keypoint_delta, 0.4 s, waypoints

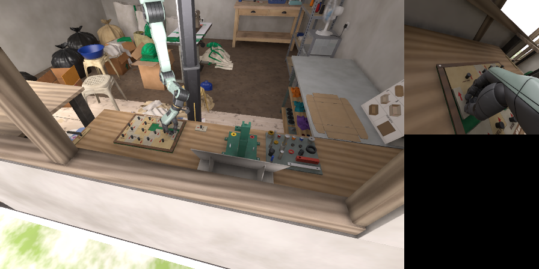R -218 847 893, 9 100 0, -91 9 -41, 6, tips 20 43 149, 31 68 150, 8 67 150, -14 51 69. Base. Camera 886, -2 70 71, 100 2 0

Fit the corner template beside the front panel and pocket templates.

R514503499476502498485498502t501506499i499497499m500498499r500500500
